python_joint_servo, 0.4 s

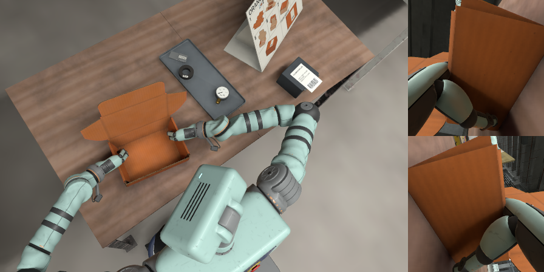R joints 45 74 -58 130 21 -20 26, 456 -120 36, 57 24 -79, 16 90 40, 36, tips 8 -8 103, 17 42 103, 4 38 102. L joints 52 63 -56 113 113 -22 -70, 491 79 40, 48 -43 -76, 15 90 -41, 33, tips 13 -4 104, 18 -59 106, 4 -41 101. Torso joints 178. Base. Camera 119 131 1179, 22 -29 -93, -57 -81 12
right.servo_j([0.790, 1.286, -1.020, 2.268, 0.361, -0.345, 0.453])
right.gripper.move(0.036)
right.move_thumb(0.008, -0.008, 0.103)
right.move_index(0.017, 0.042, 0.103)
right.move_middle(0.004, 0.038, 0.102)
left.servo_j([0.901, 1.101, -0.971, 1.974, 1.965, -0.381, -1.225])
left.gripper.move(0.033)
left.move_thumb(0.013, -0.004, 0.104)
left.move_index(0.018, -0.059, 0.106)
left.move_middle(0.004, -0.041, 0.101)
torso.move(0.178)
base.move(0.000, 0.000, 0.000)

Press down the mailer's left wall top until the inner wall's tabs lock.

right.servo_j([0.801, 1.300, -1.039, 2.287, 0.358, -0.411, 0.434])
right.move_thumb(0.008, -0.007, 0.103)
right.move_middle(0.003, 0.038, 0.098)
left.servo_j([0.992, 1.147, -1.060, 2.001, 1.831, -0.365, -1.081])
left.gripper.move(0.018)
left.move_index(0.018, -0.060, 0.105)
left.move_middle(0.004, -0.029, 0.095)
